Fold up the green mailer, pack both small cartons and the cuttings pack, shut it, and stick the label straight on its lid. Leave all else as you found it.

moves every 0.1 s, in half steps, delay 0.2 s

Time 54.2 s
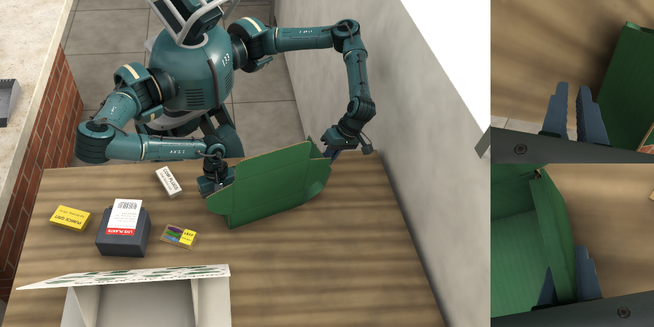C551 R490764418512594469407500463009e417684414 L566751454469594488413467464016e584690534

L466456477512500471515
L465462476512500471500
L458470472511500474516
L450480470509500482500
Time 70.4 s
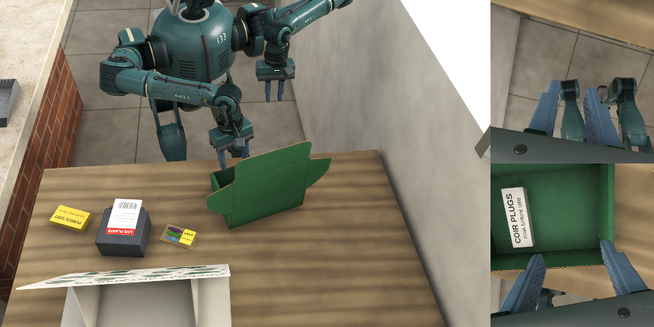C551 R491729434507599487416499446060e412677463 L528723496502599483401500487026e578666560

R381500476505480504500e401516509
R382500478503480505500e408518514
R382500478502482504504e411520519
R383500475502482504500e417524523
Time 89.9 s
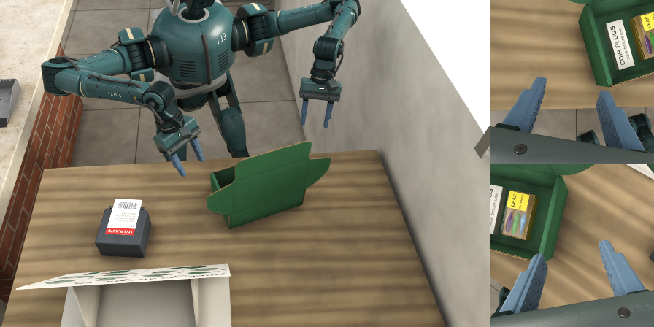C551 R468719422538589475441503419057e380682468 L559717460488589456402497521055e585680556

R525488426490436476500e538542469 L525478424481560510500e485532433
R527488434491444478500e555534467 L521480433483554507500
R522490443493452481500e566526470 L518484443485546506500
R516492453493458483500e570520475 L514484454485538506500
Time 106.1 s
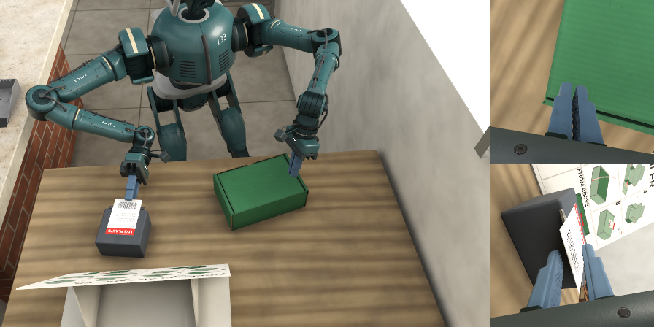C551 R424748414494514401499401486022e358711476 L540734432486594470464524590004e566689521

L500500500
hold
hold
hold
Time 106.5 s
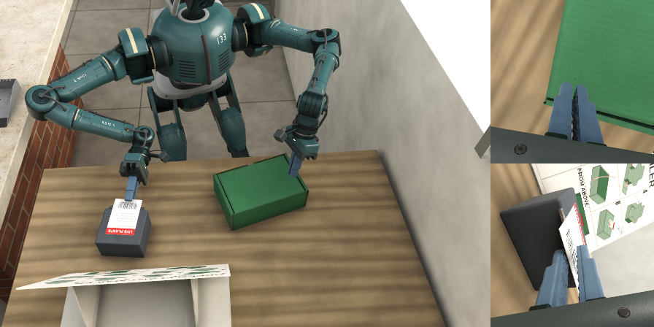C551 R424748414495514401499401486003e358711477 L540734432486594470464524590004e566689521

hold
R501504502
R501498511
R501488520
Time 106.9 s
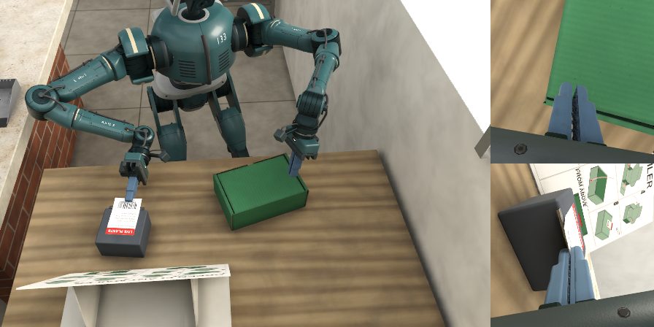C551 R424747414494513401500401487000e358711477 L540734432486594470464524590004e566689521

R502470526 L501500502498500501500
R502454521 L500500500
R500438513
R500432504
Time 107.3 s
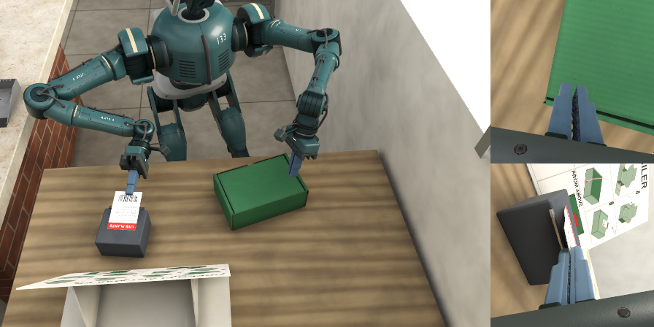C551 R425741419495514401499401486000e356710478 L540734432486594469464524590004e567689521

R500456500
R500486500
hold
hold
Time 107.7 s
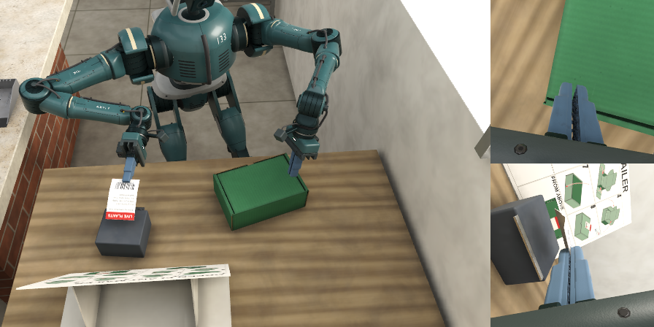C551 R424732420494514401499401486000e354708481 L540734432486594469464524590004e567689521

R538500473498496501500e534484466
R576496451498492501500
R594492455500490500500
R598494476500490500500
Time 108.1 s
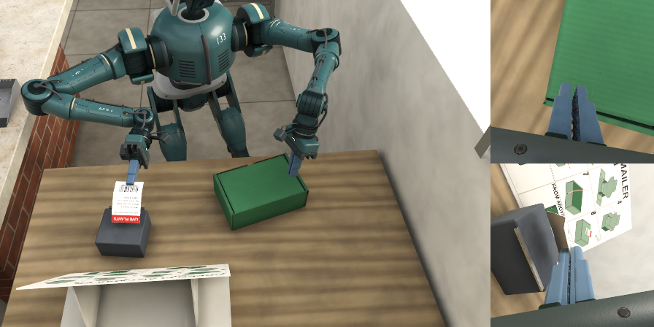C551 R433731414497513401500401487000e361706474 L540734432486594469464524590004e567689521

R600494502500490500500
R600494522499488498500e582488457
R596494538497486499500e576488465
R593494548498486501500e582494471
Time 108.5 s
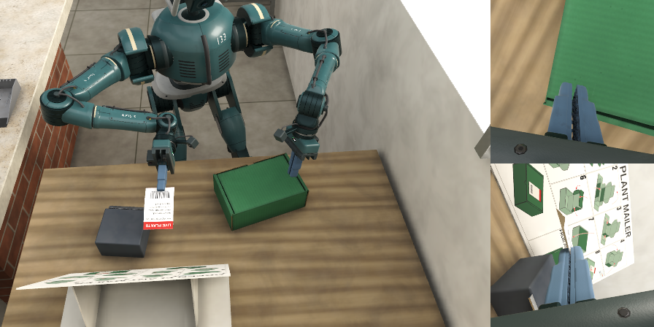C551 R455730413505513401500401487000e379703462 L540734432486594469464524590004e567689521

R590498557498486501500e579498474
R588498560497484499500e580500481
R585500564499484498500e580502485
R583504565499484498500e583504490
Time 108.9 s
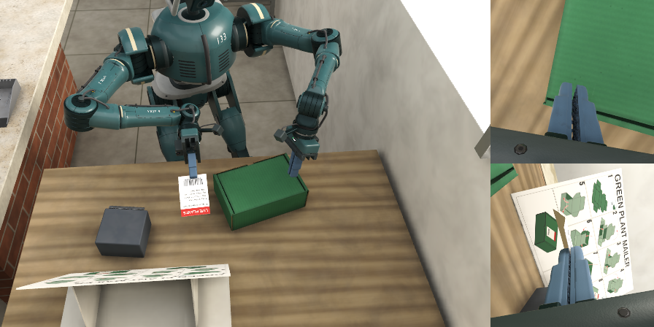C551 R475729425516511402502401489000e397702457 L540734432486594469464524590004e567689521

R590506555498484501500e585506494
R596508542498484501500e585508498
R601510533497484499500e583510504
R598512528499486498500e576512508 L495502498
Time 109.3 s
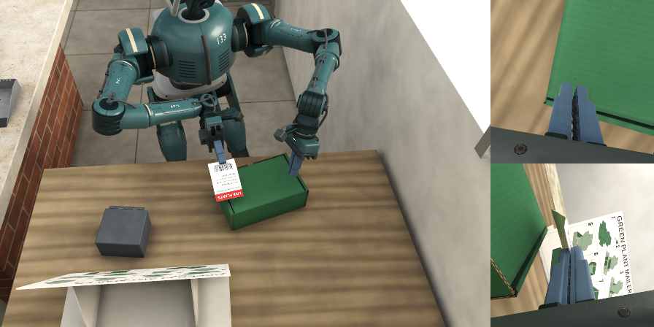C551 R496730438528510405503401490000e417704455 L540734432486594469464524590004e567689521

R578524520503488501500e562516511 L468506485
R552536513506492503500 L440512472
R523546506511496503500 L428516466e450502461
R506544503511498503500 L433518467e448502462
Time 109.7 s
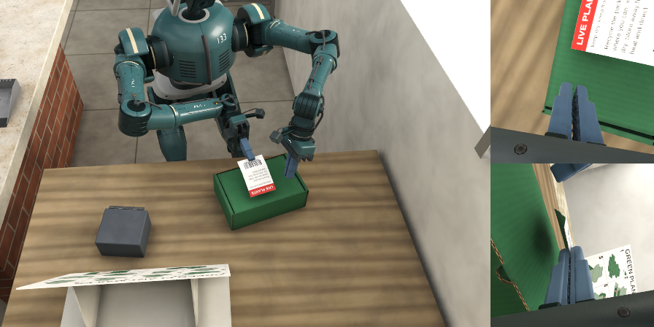C551 R513736442536512407504401489000e431707457 L533736429486594469464524590004e562690517

R500528500506498503500 L452530478
R500510500 L473542487
L488538495
L496526497
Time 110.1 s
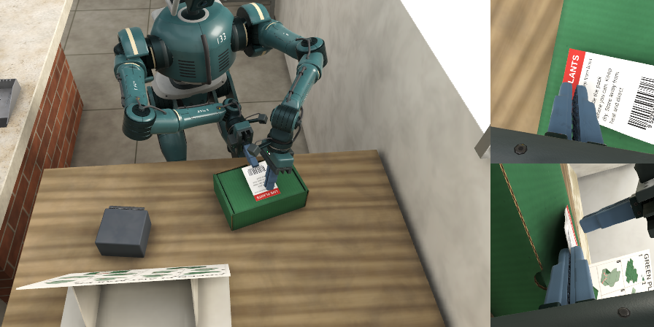C551 R514742443537517409507401484000e431710457 L522742423486594469464524590004e554692511

L500514500
L500514500
hold
hold
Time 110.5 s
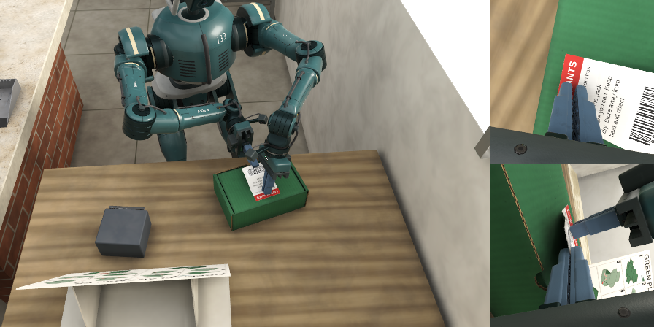C551 R514742443537517409507401484000e431710457 L522744423486594469464525590004e555693511

R498494501502500499510
R497490504 L500516500
R489490522
R481492537500500500505
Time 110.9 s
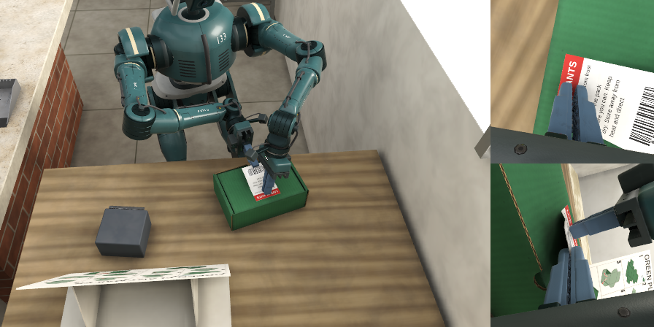C551 R514741443537518409507402483010e431709457 L522744423486594469464525590003e555693511

R472492537506500503500
R458490528514500506515 L500512500
R437486506529500512500 L500496500
R420482490542502516521 L498482505
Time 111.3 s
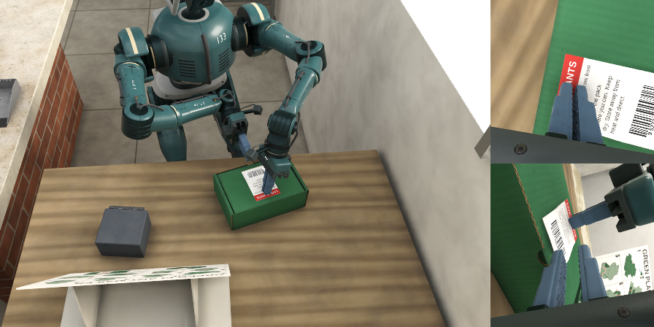C551 R507739451536523410509403478024e428709457 L522744423486594468464525590003e555693511

R413478485546500519500e387468496 L486482534
R411476485547500521521 L477498564e540472533
R412476487547500521500 L484518547
R418480491545500517500 L495528516
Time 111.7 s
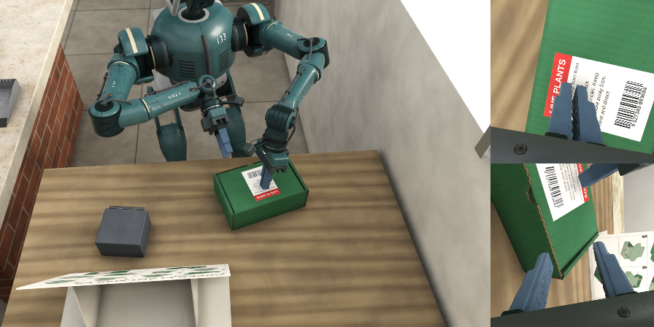C551 R488734448530557424521418447054e405703456 L519742430486594469464525590004e559690515

R449488493528500510500 L498522501
L500510500
L500494500
L498480505
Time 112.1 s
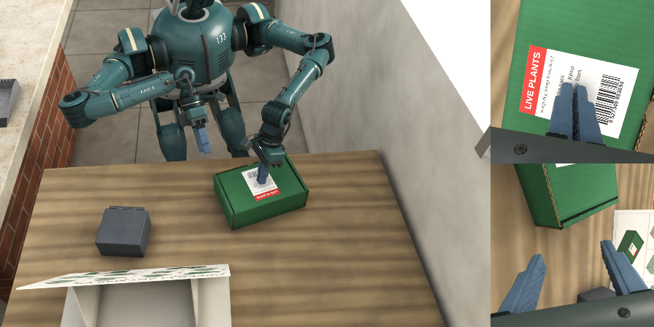C551 R477731447525574438528433431060e392701458 L518745432486594468464525590003e561690516

L486482534
L476498562e526478529
L482518548e520488521
L495530516e506504503
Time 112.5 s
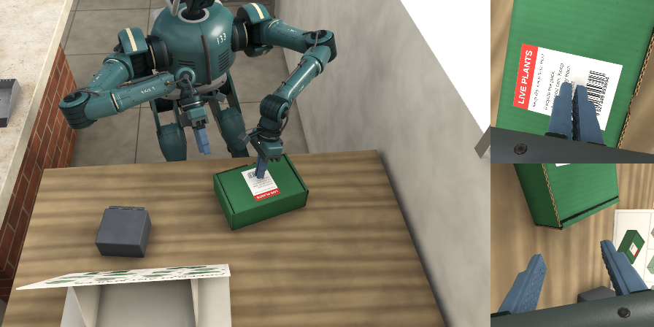C551 R477731447525574438528433431060e392701458 L515742440486594469464525590004e564687519

L500524500
hold
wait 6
L499490498
L503464501502498499511
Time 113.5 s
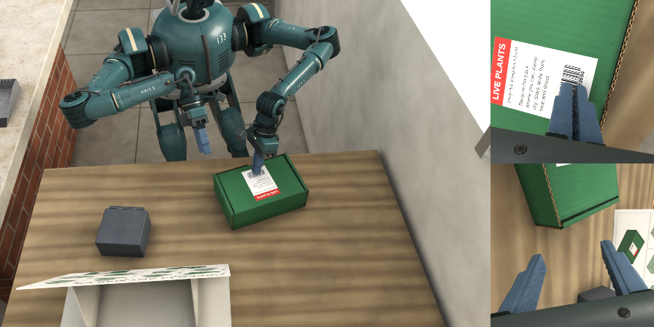C551 R477731447525574438528433431060e392701458 L515745442486594468464525590003e565687520

L517444520504490503500
L534442543510482506522
R502500499 L545454556512476510500e534474548
L549464563513472511522
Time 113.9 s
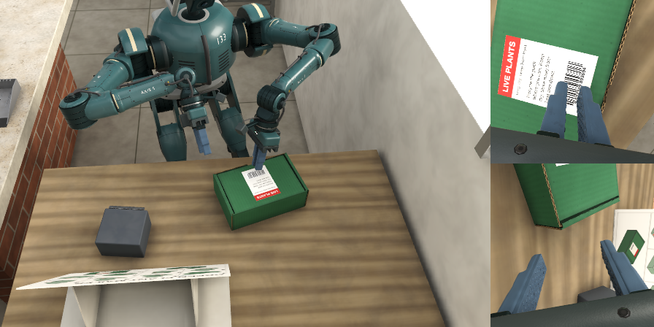C551 R477731447525574438528433431060e392701458 L517737445486594470459522588019e567683525

L550466566515470510500
L550468566515470510521
L550468566515472510500
L548470561514474509500e529492555
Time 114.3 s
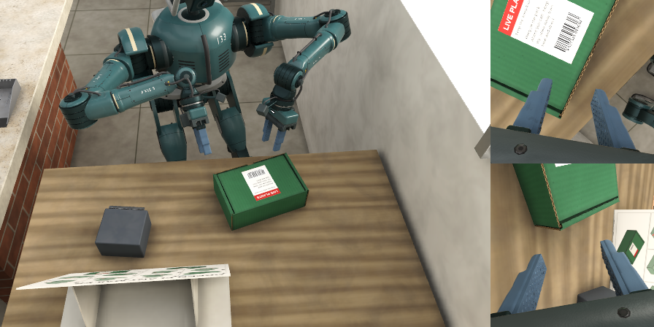C551 R477731447525574438528433431060e392701458 L528728459484596476439509579049e577680538

L528480537509482504500e513490534
L508494511
hold
hold
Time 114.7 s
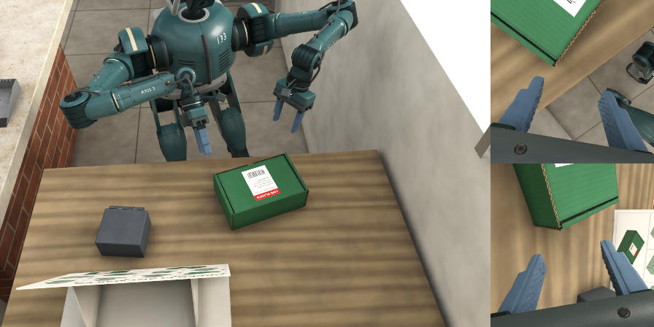C551 R477731447525574438528433431060e392701458 L536723470482597481427500568060e581679546

hold
hold
hold
hold
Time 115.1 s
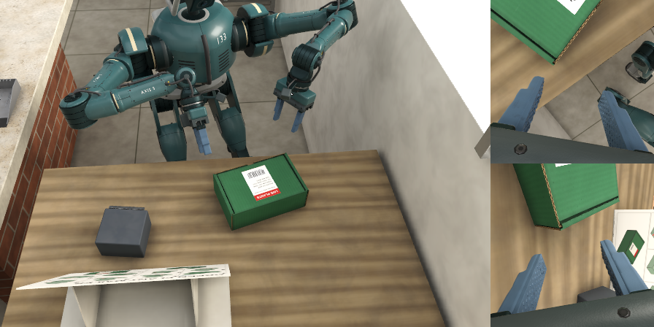C551 R477731447525574438528433431060e392701458 L536723470482597481427500568060e580678545

hold
hold
hold
hold
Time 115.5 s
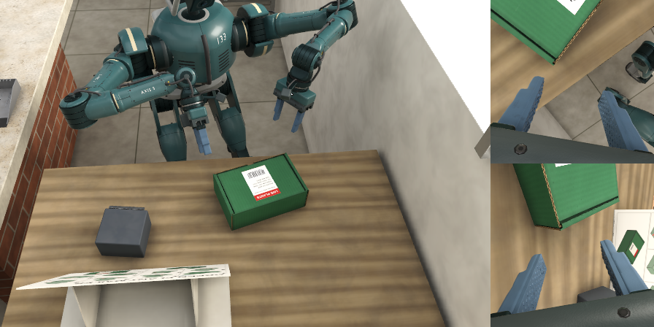C551 R477731447525574438528433431060e392701458 L536723469483597481427500568060e580678545

hold
hold
hold
hold
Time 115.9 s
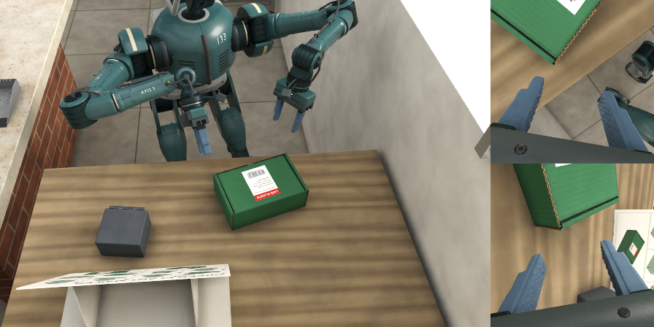C551 R477731447525574438528433431060e392701458 L536723469483597481427500568060e580678545

done
